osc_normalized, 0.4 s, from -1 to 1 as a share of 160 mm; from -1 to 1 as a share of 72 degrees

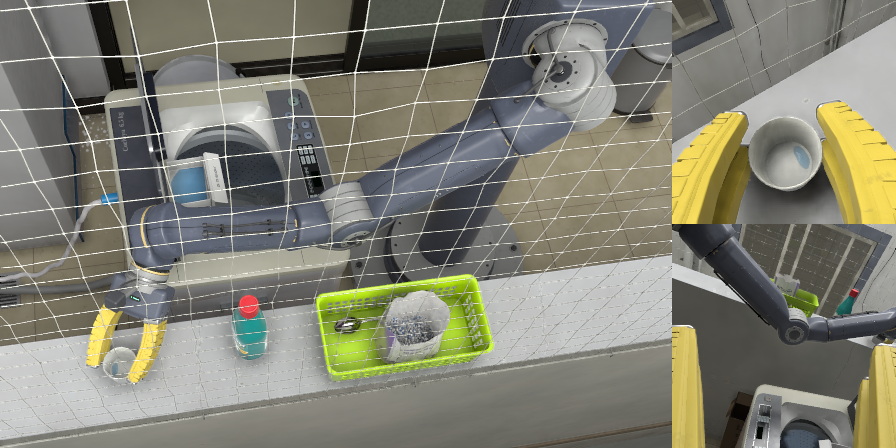R 389 -129 1230, -18 98 -7, 96 19 22, 110. L 788 607 1024, 34 78 -53, 92 -40 0, 49. Camera 568 1001 2365, -10 -43 -90, -99 6 8

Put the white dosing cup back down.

[0.000, 0.000, 0.000, 0.000, 0.000, 0.000, -1.00, 0.000, 0.000, 0.000, 0.000, 0.000, 0.000, -0.50]
